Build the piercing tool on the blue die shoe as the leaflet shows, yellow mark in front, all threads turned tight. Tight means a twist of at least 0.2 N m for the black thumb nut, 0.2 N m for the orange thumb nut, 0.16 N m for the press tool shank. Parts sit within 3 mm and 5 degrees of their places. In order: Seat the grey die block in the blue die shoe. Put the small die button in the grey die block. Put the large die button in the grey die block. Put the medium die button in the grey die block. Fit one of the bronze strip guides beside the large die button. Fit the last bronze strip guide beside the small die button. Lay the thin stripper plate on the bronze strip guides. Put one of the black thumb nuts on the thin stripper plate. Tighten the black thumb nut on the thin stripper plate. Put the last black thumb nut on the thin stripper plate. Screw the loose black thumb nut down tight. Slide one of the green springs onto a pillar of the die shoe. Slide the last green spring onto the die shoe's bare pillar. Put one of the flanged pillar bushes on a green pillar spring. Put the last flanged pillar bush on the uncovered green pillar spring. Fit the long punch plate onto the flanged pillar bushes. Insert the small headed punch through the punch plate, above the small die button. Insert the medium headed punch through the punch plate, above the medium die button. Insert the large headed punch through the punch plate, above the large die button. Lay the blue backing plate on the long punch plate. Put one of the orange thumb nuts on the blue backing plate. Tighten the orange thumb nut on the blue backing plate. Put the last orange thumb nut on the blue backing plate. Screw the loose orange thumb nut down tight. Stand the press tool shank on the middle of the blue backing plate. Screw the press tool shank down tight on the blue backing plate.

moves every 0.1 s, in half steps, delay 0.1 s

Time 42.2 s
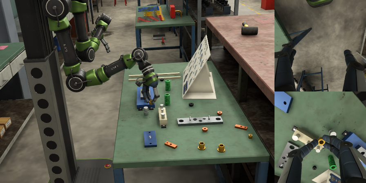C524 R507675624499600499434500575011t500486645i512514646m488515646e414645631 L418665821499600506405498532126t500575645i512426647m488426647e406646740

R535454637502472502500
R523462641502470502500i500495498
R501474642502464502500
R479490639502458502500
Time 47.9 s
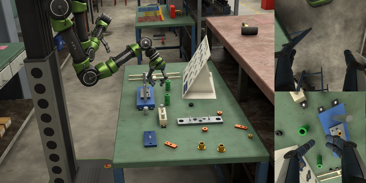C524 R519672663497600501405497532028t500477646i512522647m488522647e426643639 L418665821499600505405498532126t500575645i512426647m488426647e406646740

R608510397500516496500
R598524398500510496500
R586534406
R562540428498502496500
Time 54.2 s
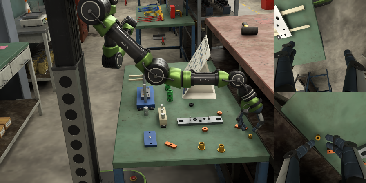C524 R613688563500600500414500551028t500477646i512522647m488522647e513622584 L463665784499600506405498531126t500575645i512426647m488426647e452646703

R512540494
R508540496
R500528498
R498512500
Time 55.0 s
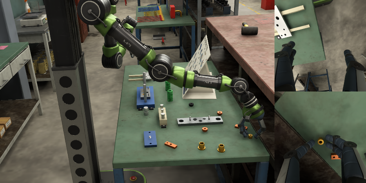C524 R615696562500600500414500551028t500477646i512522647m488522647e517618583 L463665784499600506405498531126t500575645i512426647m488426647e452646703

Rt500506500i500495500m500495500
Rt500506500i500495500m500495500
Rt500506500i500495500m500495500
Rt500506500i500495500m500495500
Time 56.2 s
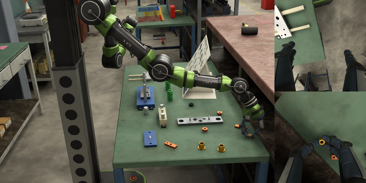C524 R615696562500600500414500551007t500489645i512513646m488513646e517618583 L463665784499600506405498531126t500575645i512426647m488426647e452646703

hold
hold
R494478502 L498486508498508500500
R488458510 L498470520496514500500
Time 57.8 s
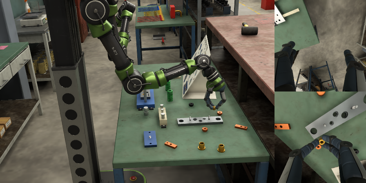C524 R583683611500600499410500543007t500489645i512513646m488513647e485639600 L459640803494599515409488540126t500575645i512426647m488426647e459643725

R470520522502490500500
R486510508
hold
hold
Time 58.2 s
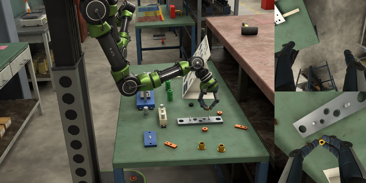C524 R578686615500600500407500537007t500489645i512513646m488513647e479642600 L459640803494599515409488540126t500575645i512426647m488426647e459643725

Rm500494498
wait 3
R498500496
hold
hold
R498498498
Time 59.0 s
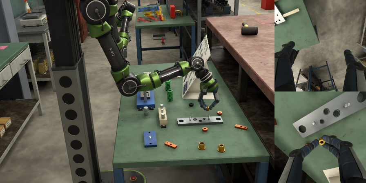C524 R578686615500600500407500537007t500489645i512513646m488513647e478642600 L459640803494599515409488540126t500575645i512426647m488426647e459643725

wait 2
R498494498 L498496498
R498484498e502486500 L498484498e500486502
R498470498e502470500 L498468498e500470500
R498454498e502454500 L498452498e500454502
R498440498e502448500 L496440498e502446506
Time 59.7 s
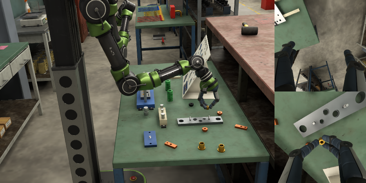C524 R578684615500600500407500537007t500489645i512513646m488513647e478640600 L459638803494599515409488540126t500575645i512426647m488426647e459641725

R498436498e504446500 L496436498e502446508
R498440498e502446500 L498440498e502446506
R498444498e502446500 L498444498e502446502
R498446498e502446500 L498446498e500446500
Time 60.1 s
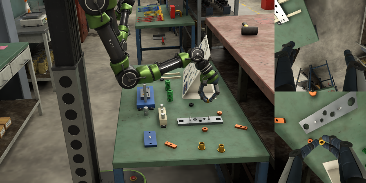C524 R578674615500600500407500537007t500489645i512513646m488513647e479631600 L459628803494599515409488540126t500575645i512426647m488426647e459632726

R498446498e502446500 L498446498e500446500
R498448498e502446500 L498446498e500448500
R498446498e502446500 L498446498e500448500
R498448498e502446500 L498448498e500448500
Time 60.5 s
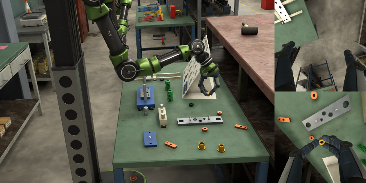C524 R578665615500600500407500537007t500489645i512513646m488513647e479622600 L459618803494599515409488540126t500575645i512426647m488426647e459623726

R498454498e500448500 L498454498e498450494
R498470498e500458500 L496470498e498460490
hold
hold
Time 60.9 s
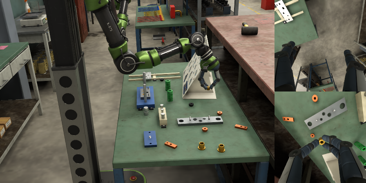C524 R578658615500600500407500537007t500489645i512513646m488513647e478613600 L459611803494599515409488540126t500575645i512426647m488426647e459615725

hold
Rt500504499m500494497
hold
hold
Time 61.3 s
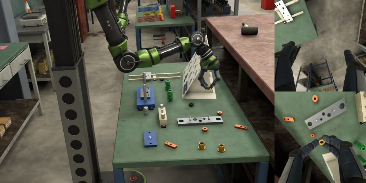C524 R578657615500600500407500537007t500489645i512513646m488513646e478612600 L459611803494599515409488540126t500575645i512426647m488426647e459614725

R482498512500498500500 L498496496
R462500528
R439510553500496502500
R421520569500496502500
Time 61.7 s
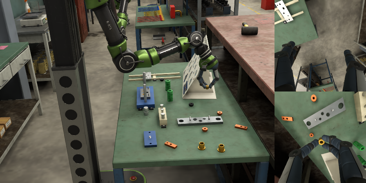C524 R576657617500600500407500537007t500488646i512513646m488512646e477613600 L459610803494599515409488540126t500575645i512426647m488426647e459614725

R407530583500494502500
R399534591500494502500
R397534595500494502500
R397534595500492502500
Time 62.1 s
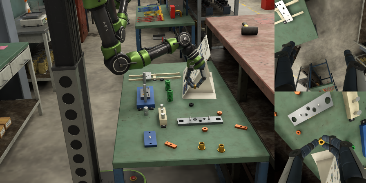C524 R561661631499600500406499534007t500488646i512513646m488512646e467615600 L459610803494599515409488540126t500575645i512426647m488426647e459614725

R397532595500492502500
R397530595502490502500
R397528597502490504500
R395526597502488504500
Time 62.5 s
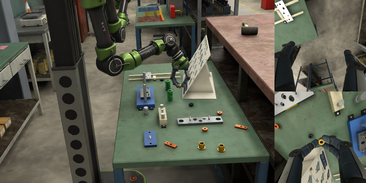C524 R544667647499600499404499530007t500488646i512513646m488512646e460616600 L459610803494599515409488540126t500575645i512426647m488426647e459614725

R393524595500484504500
R391524593502482502500
R389526589502478502500t500506498i500496499m500496499
R387530581502476504500
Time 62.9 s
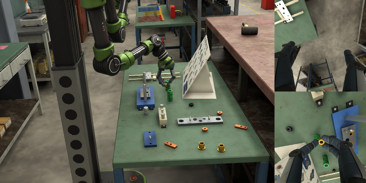C524 R526671664497600499402498521007t500488646i512513646m488512645e457616601 L459610803494599515409488540126t500575645i512426647m488426647e459614725

R391538567502474504500
R401546553502474504500
R426548533502480504500
R456546517502486502500
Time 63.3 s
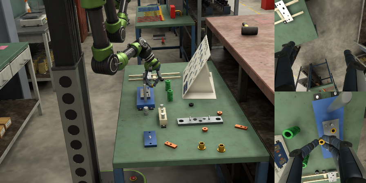C524 R510677676497600499400497509007t500489646i512513646m488512646e455616601 L459610803494599515409488540126t500575645i512426647m488426647e459614725

R480530506
R492516500
hold
hold
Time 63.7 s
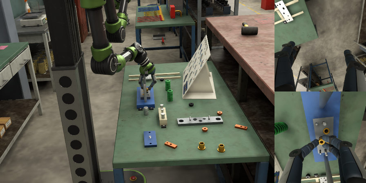C524 R502684679496600499400496501007t500489646i512513646m488512646e454616601 L459610803494599515409488540126t500575645i512426647m488426647e459614725

hold
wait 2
R498500500
R498502502
R498504502498500498500
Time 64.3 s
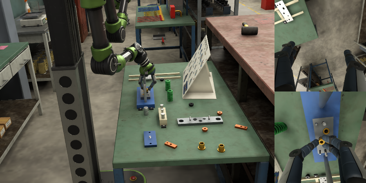C524 R502684680495600499400496501007t500489646i512513646m488512646e454616601 L459610803494599515409488540126t500575645i512426647m488426647e459614725

R498506502
R498506502498500498500
R498506500498500498500
R498506500
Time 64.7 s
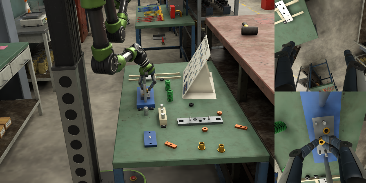C524 R502685680496600498400496501007t500489646i512513646m488512646e455616602 L459610803494599515409488540126t500575645i512426647m488426647e459614725

R498506498
R500506498
hold
hold
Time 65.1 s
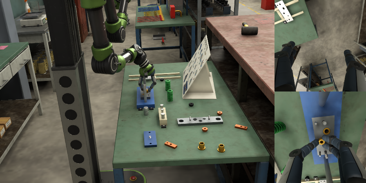C524 R502687680497600497400497501007t500489646i512513646m488512646e455616602 L459610803494599515409488540126t500575645i512426647m488426647e459614725

hold
Rt500504498i500497499m500496499
Rt500501500i500499500m500499500
Rt500499500i500501500m500501500
Rt500498500i500502500m500502500
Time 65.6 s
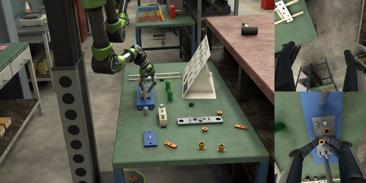C524 R502687680497600497400497501008t500488646i512513647m488513647e455616603 L459610803494599515409488540126t500575645i512426647m488426647e459614725

Rt500497500i500503500m500503500
Rt500496500i500504500m500504500
hold
Rt500496500i500501500m500501500
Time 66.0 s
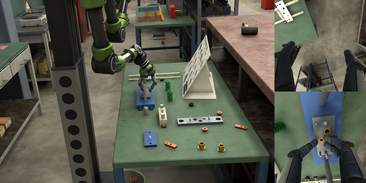C524 R502687680497600497400497501016t500484646i512517647m488516647e455616603 L459610803494599515409488540126t500575645i512426647m488426647e459614725

hold
hold
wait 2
R498478498
R504458494500502500500t500497500i500504500m500504500
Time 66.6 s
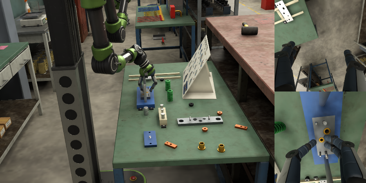C524 R502687680497600497400497501019t500481646i512517647m488517647e455616603 L459610803494599515409488540126t500575645i512426647m488426647e459614725

R524442474500512500500t500488500i500512500m500513500
R545440447500524498500t500480500i500520500m500520500
R565444419500536498500t500478500i500522500m500523500
R575452399500544498500
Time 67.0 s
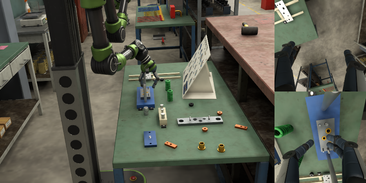C524 R506679677497600498400497507041t500470646i512528647m488528647e454616600 L459610803494599515409488540126t500575645i512426647m488426647e459614725

R577462385498546498500
R570470375498546498500
R562476369498546498500i500502500
R554482365498544498500
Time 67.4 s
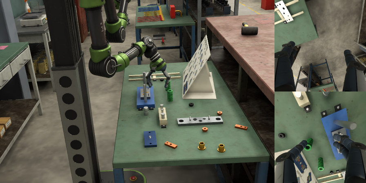C524 R519671659497600499405498532071t500456646i512543647m488544647e453616595 L459610803494599515409488540126t500575645i512426647m488426647e459614725

R546488361498542496500
R538496358498540496500
R530502354498538498500
R524506354498536498500
